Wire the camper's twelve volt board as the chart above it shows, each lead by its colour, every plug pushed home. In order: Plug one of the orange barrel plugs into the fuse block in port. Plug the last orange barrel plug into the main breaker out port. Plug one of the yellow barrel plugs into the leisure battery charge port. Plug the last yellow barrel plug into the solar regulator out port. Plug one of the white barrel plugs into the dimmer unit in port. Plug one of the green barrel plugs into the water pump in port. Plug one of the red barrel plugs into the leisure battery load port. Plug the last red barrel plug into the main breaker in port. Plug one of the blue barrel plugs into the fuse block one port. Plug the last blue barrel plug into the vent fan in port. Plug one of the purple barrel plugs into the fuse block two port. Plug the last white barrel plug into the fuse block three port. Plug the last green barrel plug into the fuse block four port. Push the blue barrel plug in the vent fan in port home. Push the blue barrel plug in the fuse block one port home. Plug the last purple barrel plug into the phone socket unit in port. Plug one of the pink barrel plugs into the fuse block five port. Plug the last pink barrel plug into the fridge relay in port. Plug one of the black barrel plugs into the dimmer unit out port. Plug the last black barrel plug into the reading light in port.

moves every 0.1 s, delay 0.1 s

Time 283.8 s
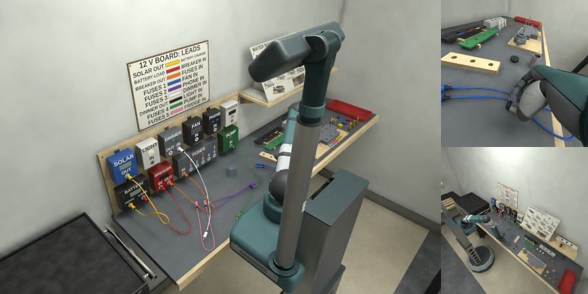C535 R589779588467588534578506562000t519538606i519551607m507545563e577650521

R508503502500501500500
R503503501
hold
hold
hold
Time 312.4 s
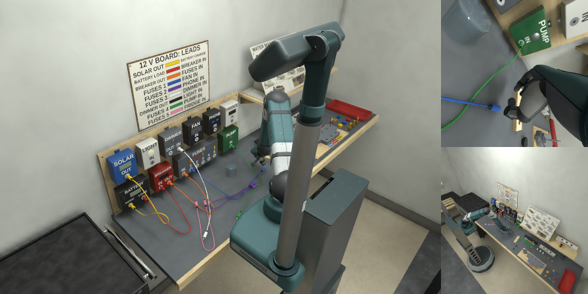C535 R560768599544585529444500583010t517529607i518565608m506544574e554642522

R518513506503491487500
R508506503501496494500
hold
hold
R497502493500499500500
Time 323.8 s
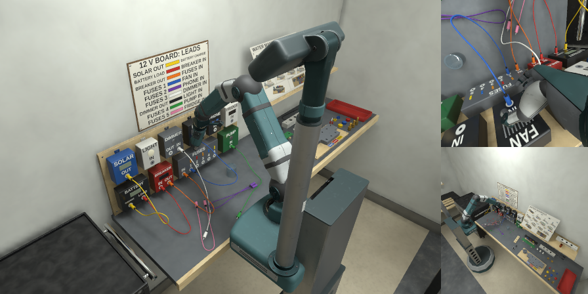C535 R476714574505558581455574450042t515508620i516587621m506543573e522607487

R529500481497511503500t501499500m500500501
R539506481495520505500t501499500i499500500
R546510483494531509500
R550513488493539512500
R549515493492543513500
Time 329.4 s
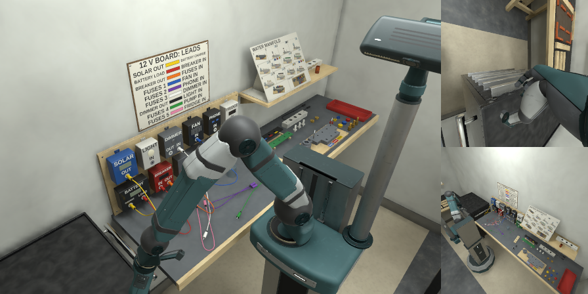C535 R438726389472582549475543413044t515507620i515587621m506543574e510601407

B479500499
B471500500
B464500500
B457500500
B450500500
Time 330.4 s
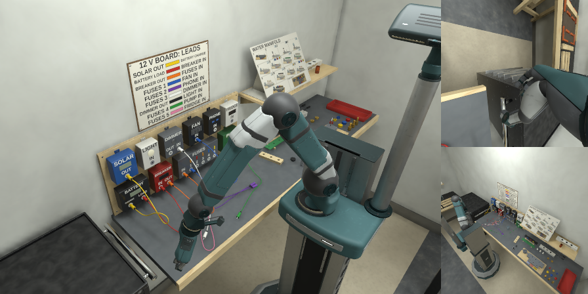C535 R471725424472582549475543413044t515507620i515587621m506543574e543601443

B427500499
B426500500
B426500500
B428500500
B429500500
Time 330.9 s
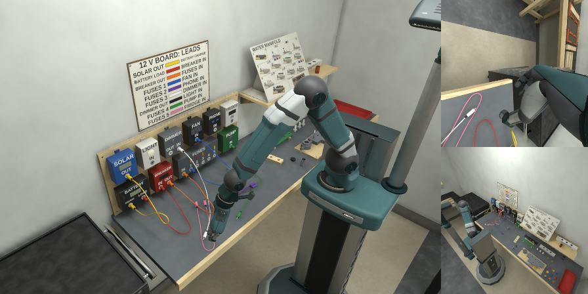C535 R500725456472582549475543413044t515507620i515587621m506543574e570601471

B431500500
B435500500
B439500500
B445500500
B450500500
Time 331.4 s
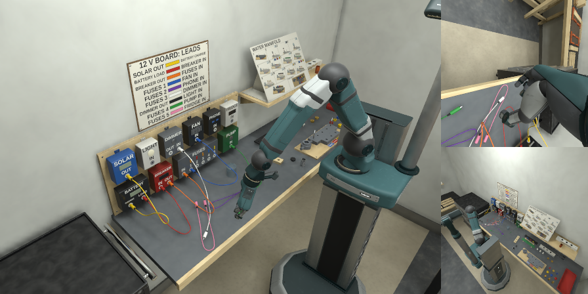C535 R520725478471582549475543413044t515507620i515587621m506543574e593601496

B456500500
B462500500
B470500500
B477500500
B485500500
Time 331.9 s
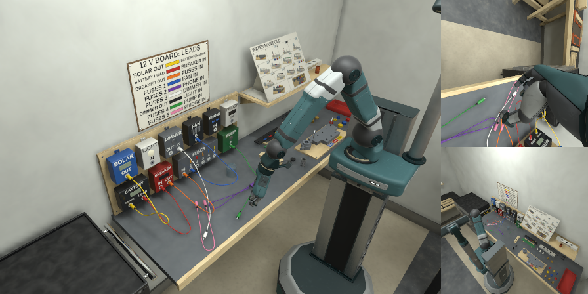C535 R533725491471582549475543413044t515507620i515587621m506543574e606601510

hold
hold
hold
hold
hold
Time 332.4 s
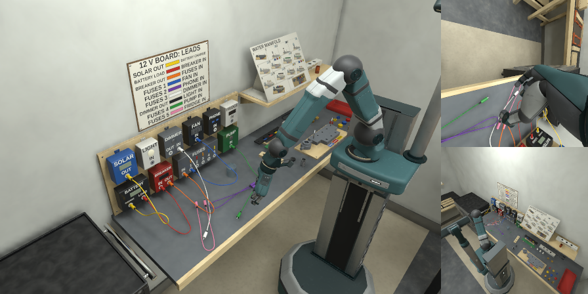C535 R534725492472582549475543413044t515507620i515587621m506543574e607601511

hold
hold
hold
hold
R501503505499504500500
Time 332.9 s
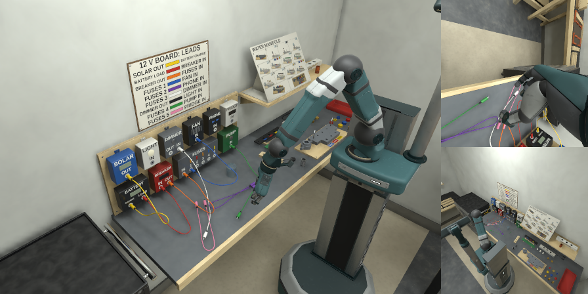C535 R534725492472582549475543413044t515507620i515587621m506543574e607601511

R501507511497510499500
R502512520494519498500
R503517528492527497500
R504523536490534497500
R504526541488539497500
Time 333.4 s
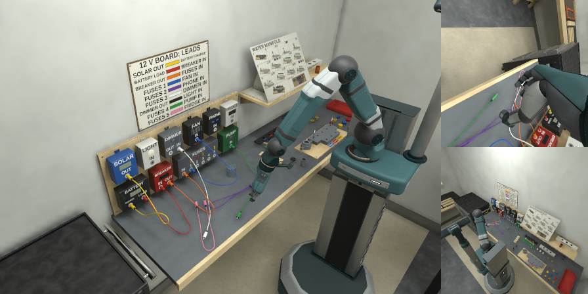C535 R537735506498590544439533428044t515507620i515587621m506543574e602603515

R505526544488541498500
R506526544488541498500
R506526544488541499500
R506527544488541500500
R506526544488541500500
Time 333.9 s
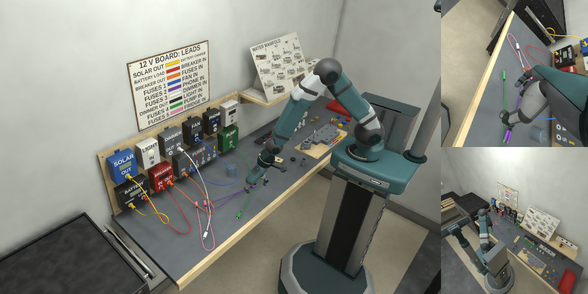C535 R541749527523596513404525484044t515507620i515587621m506543574e593610526

R506526544488541500500
R506526544488541501500
R506526544489541502500
R506524540490537502500
R506521534492531502500
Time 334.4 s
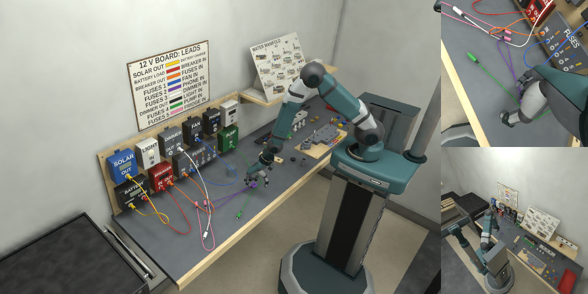C535 R544762546518596476416527547044t515507620i515587621m506543574e585619540

R505515525494522502500
R503509517497514502500
R502504510499507501500
hold
R501500501500500500500
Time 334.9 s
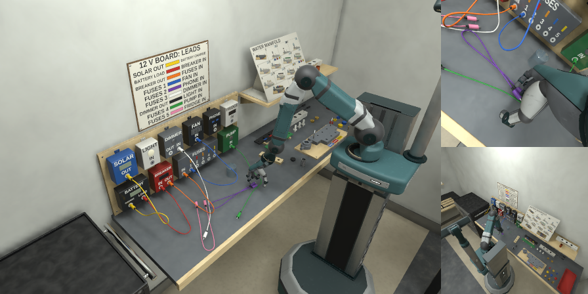C535 R545766551511595469425528560044t515507620i515587621m506543574e584623546

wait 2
R500500501
hold
R500500500
R499502499
R497506498
R496510498500499500500
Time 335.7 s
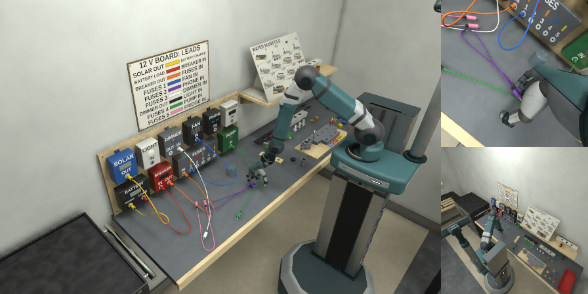C535 R544767551511595469425528560044t515507620i515587621m506543574e583624546

R496512498
R499512498
R500510498
R502507497500499500500
R504505494
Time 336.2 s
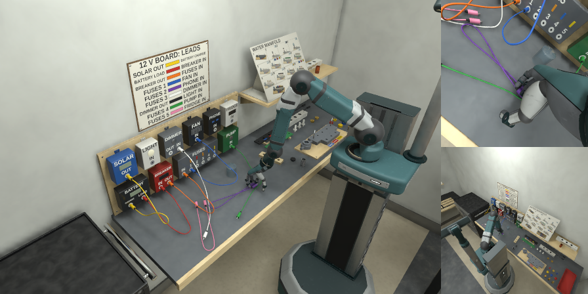C535 R544772550511595469424528559044t515507620i515587621m506543574e580629546

R507503490500498500500
R509503487500497500500
R510503485500497499500
R510503485499497499500i501498501
R509499486
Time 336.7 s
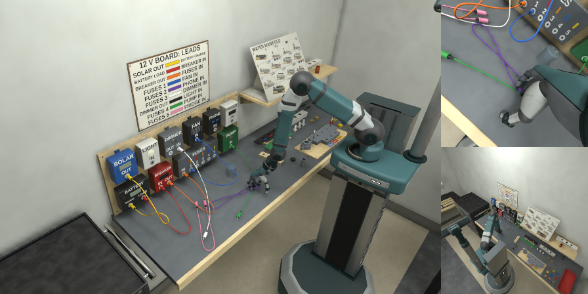C535 R547772545511595471421527556045t515507620i514590620m506543574e579628544

R506491489i501496502
R502486493499499499500i501496501
R501485497i500498500
R500489499i500501499
R499494500
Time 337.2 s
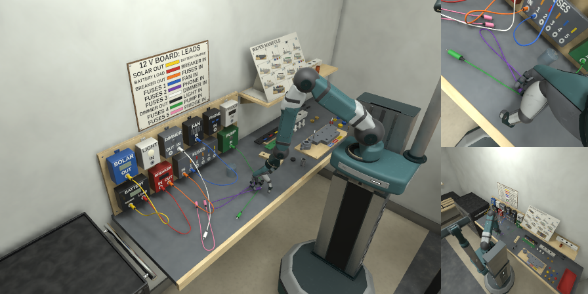C535 R549767542512595470421528555043t515507620i516586621m506543574e583623542

hold
hold
R500500500500500500500
Rt500502497i500496494
R498501504500501501500t501510489i501488487
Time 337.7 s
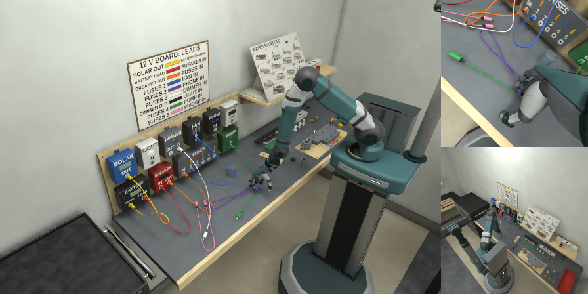C535 R549766542513595470421528555042t515507620i516586619m506543574e583622542

R496502509501502503500t501511487i501489488
R494503514502502505500t501509490i501490493
R493504516502503506500t501508495i501492498
R492504516502503506500t501511499i500495500
R492503516502503506500i501495500
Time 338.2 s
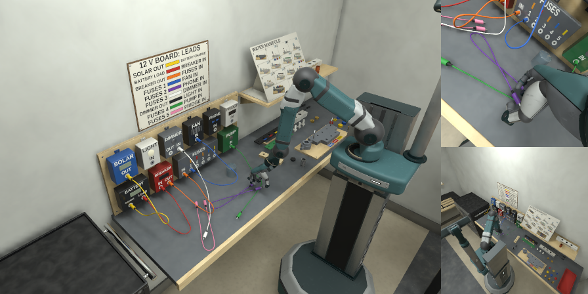C535 R545768549503596472422520559018t517524607i517569607m506543574e582625546

R493504516502503505500t500502500i500499500
R493504517502503505500t500498499i501495499m500500499
R493504517503502506500t500499499i500498500m499500500
R493503516503502506500t500502500m499500500
R494503515502502505500t500503499i500496499m500500499
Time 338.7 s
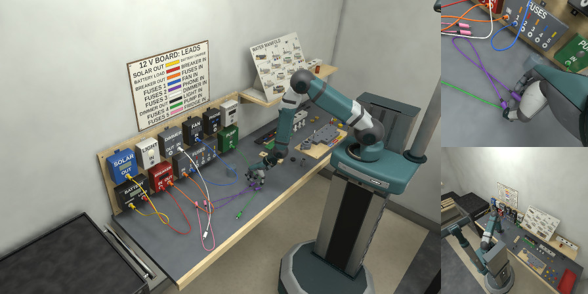C535 R541770558493597476423510563012t517527606i518565607m506543574e581630551

R495503512502502504500t501509497i502491496m501500497
R498502507t500501500i500498500m501500500
R499500503i499504502m500500502
hold
hold
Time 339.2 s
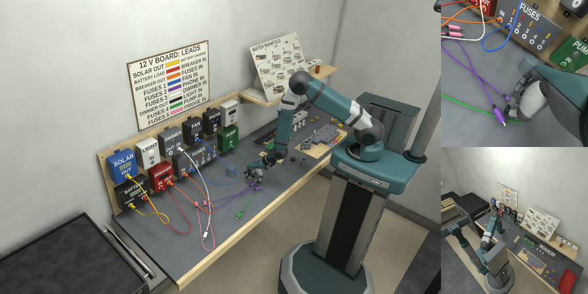C535 R539771561489597478424506564010t517529606i517565608m506543574e580631552

hold
R497496497500499500500
R492492493500497500500
R483489486501493499500
R475491479502490499500
R471501475502489499500
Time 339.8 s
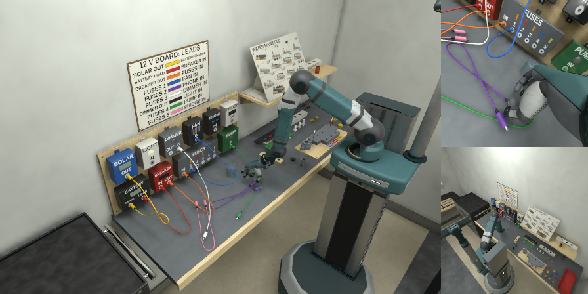C535 R534767557491597479419506559010t517529606i517565608m506543574e580629548

R472511476502490499500
R481514483501493499500
R490512490501496499500
R496506495
hold
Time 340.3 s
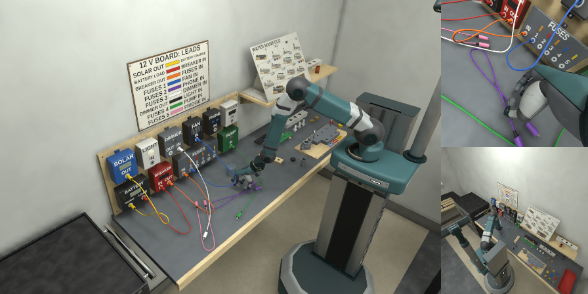C535 R524772549496598480412506548010t517529606i517565608m506543574e576635543

hold
hold
R504501504
R510502509500502500500
R518503516500505501500
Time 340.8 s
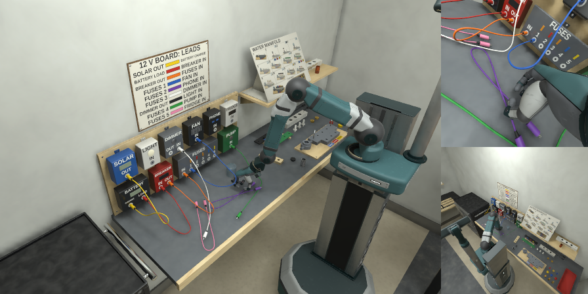C535 R526773550496598481413506549010t517529606i517565608m506543574e576635544

R525503522500507501500
R530504526500508500500
R531505527500508499500
R528509524500507499500
R521511518500506500500
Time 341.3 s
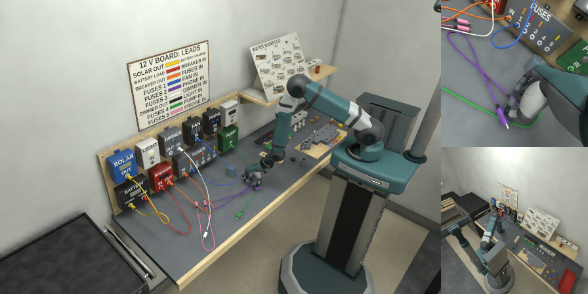C535 R540775562493598481420506560010t517529606i517565608m506543574e579635554

R507510507500502500500
R495508497500498500500
R492507493500497500500
R494506494500498500500
R497504496
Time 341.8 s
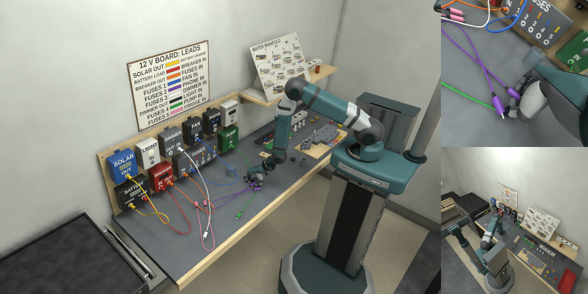C535 R540779562493598481420505560010t517529606i518564606m506543574e577639554

hold
hold
hold
Ri499502502
Rt500505500i500497502
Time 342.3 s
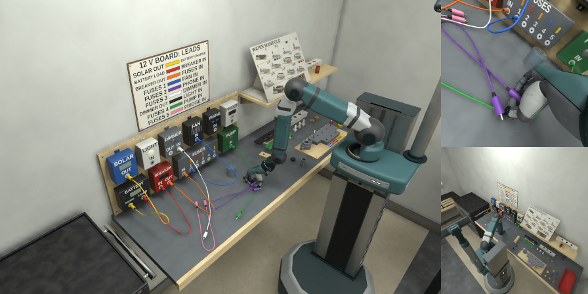C535 R540779562493598481420505560009t517529606i518564606m506543574e577639554

hold
Ri500496501
Ri500496501
Ri500496501
Rt501502498i501497499m500500499
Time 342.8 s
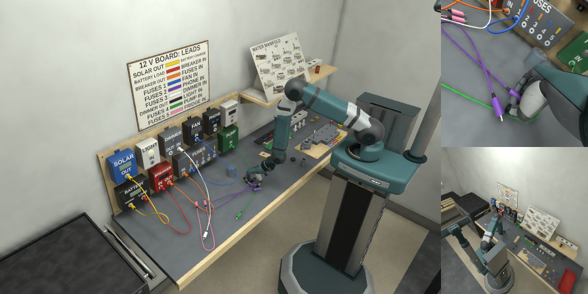C535 R539779562492598482420505560003t517533606i518560607m506543574e577639554

Rt502508495i502492496m500500497
Rt502513493i502488493
R501501498m500500497
R501495499t501514494i502488495m500500497
R500488499m500500497
